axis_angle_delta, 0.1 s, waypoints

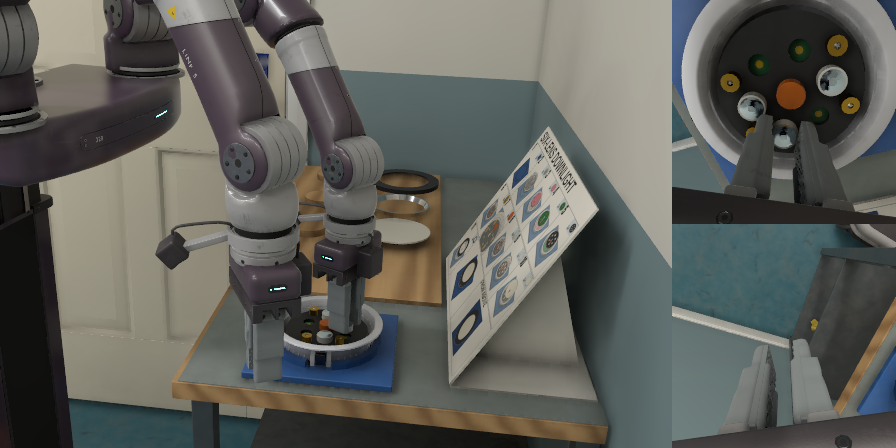R 474 -321 138, 1 0 -100, -60 80 0, 17. L 492 -58 59, 0 0 -100, 33 95 0, 20. Base. Camera 718 -951 553, -25 90 -36, 96 28 4

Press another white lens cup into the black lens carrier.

right position: 0.0 0.0 0.0; rotation: -0.31 -0.63 0.71 0.2
left position: 0.0 0.0 -0.4; gripper: 1.6
base: 0.0 -0.1 0.0
